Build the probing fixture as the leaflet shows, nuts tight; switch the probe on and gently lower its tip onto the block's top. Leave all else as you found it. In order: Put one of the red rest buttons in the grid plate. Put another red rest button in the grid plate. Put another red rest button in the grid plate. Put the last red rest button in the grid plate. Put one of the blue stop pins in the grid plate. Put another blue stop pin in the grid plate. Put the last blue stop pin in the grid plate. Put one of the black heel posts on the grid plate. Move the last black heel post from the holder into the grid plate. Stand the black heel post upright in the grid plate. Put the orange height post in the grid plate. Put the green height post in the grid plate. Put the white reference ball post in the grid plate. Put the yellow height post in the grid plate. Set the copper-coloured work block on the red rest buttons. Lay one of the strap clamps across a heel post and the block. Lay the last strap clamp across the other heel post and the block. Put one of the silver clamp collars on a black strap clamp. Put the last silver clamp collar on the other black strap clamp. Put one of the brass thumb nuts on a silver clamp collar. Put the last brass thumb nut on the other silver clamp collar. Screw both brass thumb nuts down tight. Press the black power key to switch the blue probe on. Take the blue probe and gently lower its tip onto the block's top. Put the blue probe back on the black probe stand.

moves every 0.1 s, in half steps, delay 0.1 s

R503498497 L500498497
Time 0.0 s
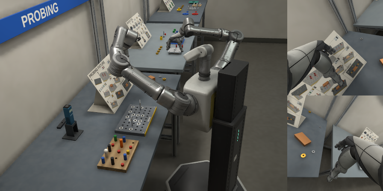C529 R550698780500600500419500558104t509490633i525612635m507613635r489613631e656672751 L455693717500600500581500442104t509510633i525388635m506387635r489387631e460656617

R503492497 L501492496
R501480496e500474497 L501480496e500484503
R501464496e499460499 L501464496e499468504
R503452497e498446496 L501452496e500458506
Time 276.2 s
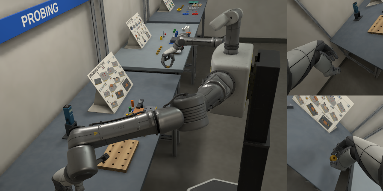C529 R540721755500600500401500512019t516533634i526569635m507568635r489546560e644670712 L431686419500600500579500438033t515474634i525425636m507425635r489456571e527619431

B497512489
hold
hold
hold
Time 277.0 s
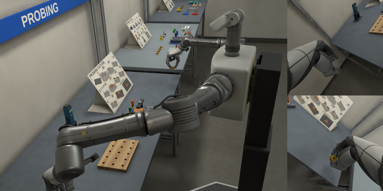C529 R545721753500600500401500514019t516533634i526569635m507568635r489546560e647670708 L427686420500600500577500436033t515474634i525425636m507425635r489456571e524619430

hold
R495488487500494500500 L507500519t500501500i500499500m500499500
R486476471501486501500 L513502539t500502500i500497500m500497500
R476474452500478503500 L519506560
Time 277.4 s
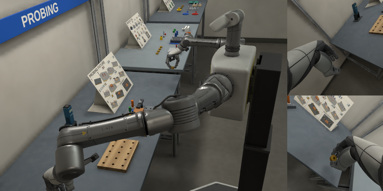C529 R544719751500600500401500511019t516533634i526569635m507568635r489546560e646669709 L427686423500600500577500436034t514474634i525425636m507425635r489456571e526617430

R469478436500472503500 L522508577500498500500
R461484427500466503500 L526510594t500501500
R458488424500464503500 L528510601
R456488420500462503500t501512497i498492498m500496499 L526512602
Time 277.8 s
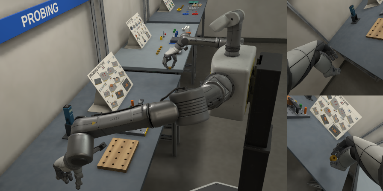C529 R536715737498600501401498489019t516533634i526569635m507568635r489546560e642670710 L432689441500600499578499437038t514476634i525422636m507422635r489456571e532610430

R458490419500462503500 L528512601
R458490419500462503500 L528512601501498501500
R458492419499462501500 L528512601
R456494420499464501500 L528512601
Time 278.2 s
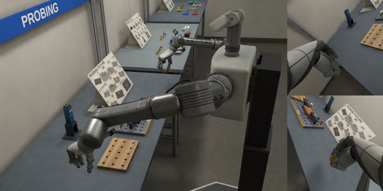C529 R526714719496600502408497461019t516533634i525569636m507568635r489546560e633673711 L438692463500600499578499438038t514476634i525422636m507422635r489456571e535606431

R455494419500462503500 L528512601
R456496420500462503500 L528514601503498500500
R458496419499464504500 L528514601
R458496419499464504500 L528514601
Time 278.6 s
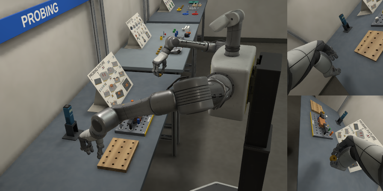C529 R516713701495600501423496436019t516533634i525569636m507568635r489546560e620678711 L443695485500600499579499438038t514476634i525422636m507422635r489456571e532606432

R456496420500462503500 L528514601
R456498420500462503500 L525514601501498501500
R456500420500464503500 L525514601
R456500420500464503500 L526514599
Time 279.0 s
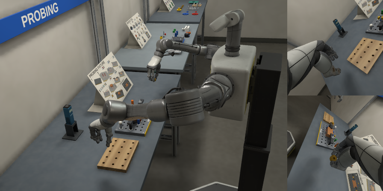C529 R506713683493600499444495417019t516533634i525569636m507568635r489546560e603682709 L449698508500600499579499439038t514476634i525422636m507422635r489456571e523621430

R458500419500462503500 L528514601
R459502420500464503500 L528514601501498501500
R458504421500464503500 L528514601e423612541
R456506420500462503500 L526516602
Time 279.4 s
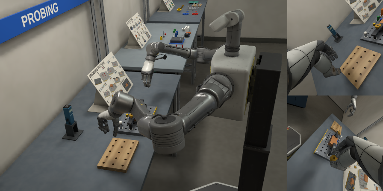C529 R496714666492600498470495405019t516533634i525569636m507568635r489546560e585685704 L454702530500600500580500440038t514476634i525422636m507422635r489456571e508646434

R458508421500464503500 L528516603500500500500
R461512427500466503500 L528516601
R467516435500470503500 L529516602
R479522457500480503500 L528516601500500500500
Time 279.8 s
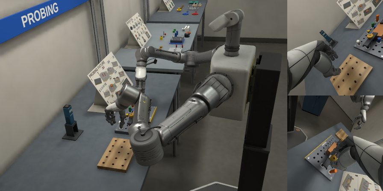C529 R486717649491600496497495400019t516533634i525569636m507568635r489546560e568687696 L460706553500600500580500440038t514476634i525422636m507422635r489456571e492666452

R490526478500490503500 L528516601
R500518492 L529518602501498501500
L529518602e460548610
L528520601e467538611
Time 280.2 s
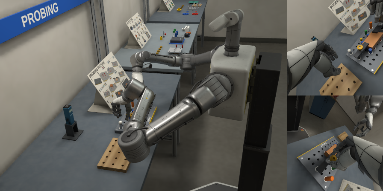C529 R483722644490599495504496400019t516533634i525569636m507568635r489546560e566689693 L465710575500600500581500441038t514476634i525422636m507422635r489456571e482679475

L527524598500500500500
L524526589
L521528575
L515530546
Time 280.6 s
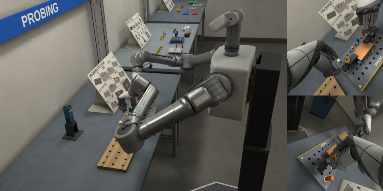C529 R483722644490599495504495400019t516533634i525569636m507568635r489546560e566689693 L470716596500600500581499442038t514476634i525422636m507422635r489456571e479687497

L509530519
L504520504501500501500
hold
hold
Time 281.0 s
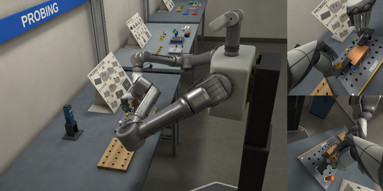C529 R484721644490599495504495400019t516533634i525569636m507568635r489546560e566689693 L472721601500600500581500442038t514476634i525422636m507422635r489456571e480690499

hold
hold
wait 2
R500496497t501512497i499492497m499495498 L501498496
Rt501512497
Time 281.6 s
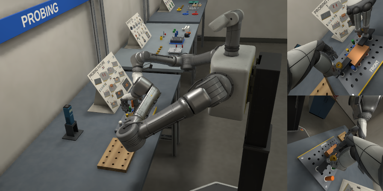C529 R483721644490599495504495400019t516533634i525569636m507568635r489546560e566689693 L472721600500600500581500442038t514476634i525422636m507422635r489456571e480690499

Rt501512496
Rt501512497
Rt501512497
Rt501512497
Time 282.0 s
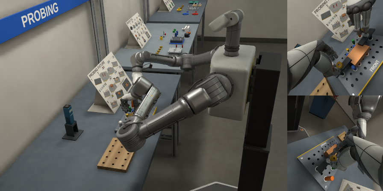C529 R483721644490599495504495400019t516533634i526568635m506568635r489546560e566689693 L472721600500600500581500442038t514476634i525422636m507422635r489456571e480690499

R504502498t501512497
R504504498t501512497
R504506498t501512496
R503508497t501512496
